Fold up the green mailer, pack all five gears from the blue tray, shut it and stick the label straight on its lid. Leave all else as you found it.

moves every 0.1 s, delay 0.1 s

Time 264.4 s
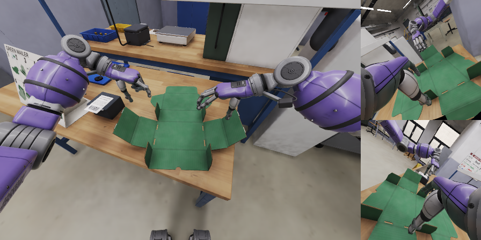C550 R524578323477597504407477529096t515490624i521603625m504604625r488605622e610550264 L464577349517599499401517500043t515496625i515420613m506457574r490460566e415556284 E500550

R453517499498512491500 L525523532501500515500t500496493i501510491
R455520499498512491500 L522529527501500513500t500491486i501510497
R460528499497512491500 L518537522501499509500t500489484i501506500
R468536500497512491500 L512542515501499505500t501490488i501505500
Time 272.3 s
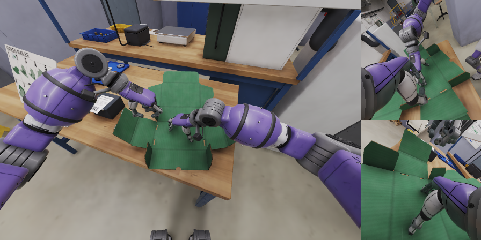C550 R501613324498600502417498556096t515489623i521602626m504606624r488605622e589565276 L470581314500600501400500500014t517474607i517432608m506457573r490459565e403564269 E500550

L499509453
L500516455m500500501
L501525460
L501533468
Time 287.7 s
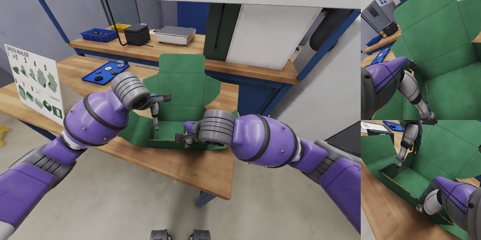C550 R506602305484598485488513598000t515539623i518552624m504551623r488549621e590569273 L476591329510599496512495401096t515519619i521387620m504384620r487386617e416574272 E500550

L499503481497500500500
L499504482495500500500
L499504486494500500500m499506502
L499505491
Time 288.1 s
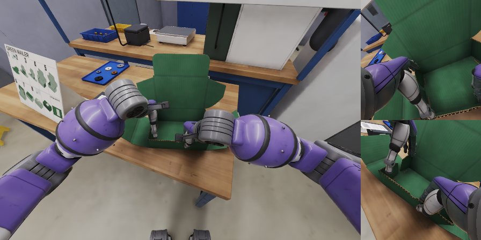C550 R506602305484598485488513598000t515539623i518552624m504551623r488549621e590569273 L476591322509599493512492401096t515519619i521387620m505385620r487386617e414575269 E500550

L500508495503500500500
L500512497510500501500m499505502
L500513498513500502500
L501513498512500502500
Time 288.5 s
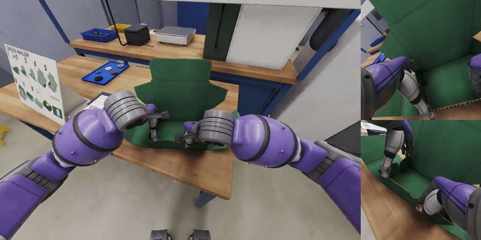C550 R506602305484598485488513598000t515539623i518552624m504551623r488549621e590569273 L476594321508600505512504401096t515521619i521387620m504388621r487386617e412578265 E500550

L500511500508500501500m500503501
Lm500502501
L500505502
hold
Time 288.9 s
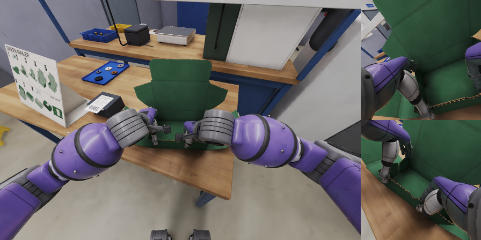C550 R506602306484598485488513598000t515539623i518552624m504551623r488549621e590569273 L476596320507599514512513402096t515521619i521387620m504387621r487386617e410579262 E500550

Lt500497501m500502502r500502501
L501504503t500495501m500500501r500505503
L501504504498501499500t500492503i500502501m500501500
Lt500488504i500505502m500504501
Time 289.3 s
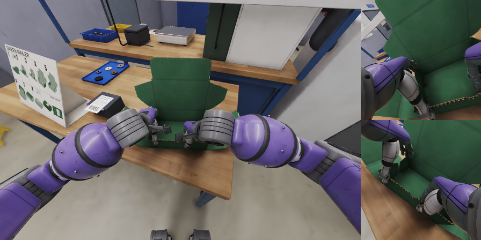C550 R506602306484598485488513598000t515540623i518553624m504551623r488549621e590569273 L476596321507599514511513402096t514519619i521388620m504384620r487390620e410579262 E500550

Lt501488504
L500505503
hold
hold
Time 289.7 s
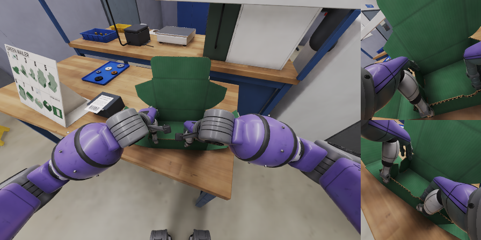C550 R506602306484598485488513598000t515541623i517553624m504552624r488550622e590569273 L476596321508599514511513401096t514515621i521392622m504384620r487391620e410579262 E500550

R501506498t501519491i502486494m500497499r500498499 Li500501500
R501505498t500506498i501496499m500499500r500499500
Rt500499500i499500500m500500499r500501500
R500503498t500498500i499501499m500501499
R500490498t500498500i499501499m500502500r500502500
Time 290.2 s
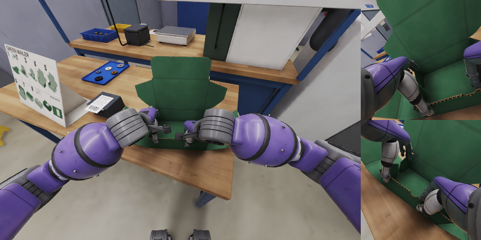C550 R507602306484598485488513598000t515540623i517556625m503554624r487551622e590569273 L476596320508599514511513401096t514514621i521393622m504384620r487391620e410579261 E500550

R501475499t500497500i500501499m500502500r500502500
R504466500502498501500t500493500i500505500m500507500r500508500 Lt501494502m500506502r500501501
R508464500504495502500t500490501i501511500m500510500r500517501
R516468501506491503500t500491501i503510501m500510501r500513500
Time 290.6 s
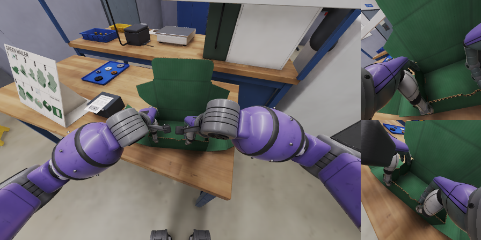C550 R508591305484598486486512598010t515534623i517560624m503559624r487557622e591564275 L476596321508599514511513401096t514511622i521393622m504385620r487391621e410579261 E500550

R523473502508487504500t500496501i503503501m501504501r500506499e537477482 Li500500501r500501500
R529477502510485505500t500493501i503505501m501507501r500506499 Lt501496501
R531480503510485506500t500489501i501509501m500511501r500510500 Lt501497501r500501500
R532484503510485506500t500484500i501515500m500515500r501512500 Lt501499500m500505502
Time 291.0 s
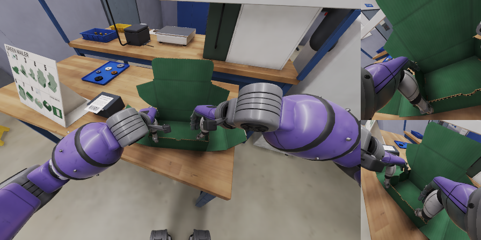C550 R519579306479598496465496593034t515523625i521572626m504572625r487572622e608555264 L476596321508599514511513401096t514511622i521393623m504385621r488393621e410579261 E500550

R534487504510485506500m500511500r500511500 Lt501500500i500499499r500501500
R536490505510485506500r500507500 Lt501501500i500498499
R536493506510485506500 Lt501502500i500497499m500504502
R537496508511485506500m500501500 Lt501502500
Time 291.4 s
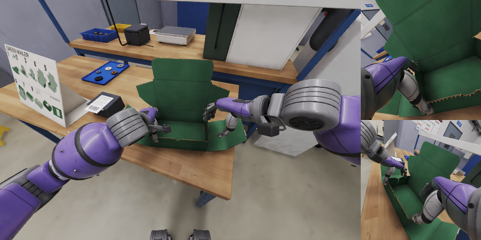C550 R534574308471595505446479581056t515511624i521582625m504582625r487583622e623541243 L476596321508599514511513401096t514514622i521391622m504385621r488394621e410579261 E500550

R536499509511485506500 Lt501501500
R534502510510486505500
R531503511509488505500
R532503511509487505500 Li500499500
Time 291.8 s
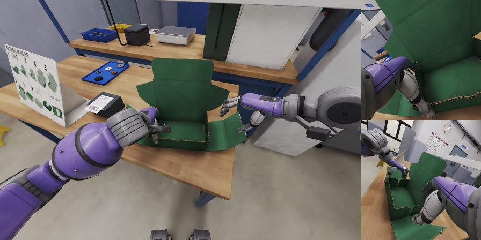C550 R548574312462592512433464565057t515511624i521583625m504583625r487583622e626531232 L476596321508599514511513401096t514517621i521390621m505385621r488394621e410579261 E500550

R534503510510486505500 Lt501498500
R534502510511485506500
R534502511511485506500 Lm499503502
R535502512511484506500
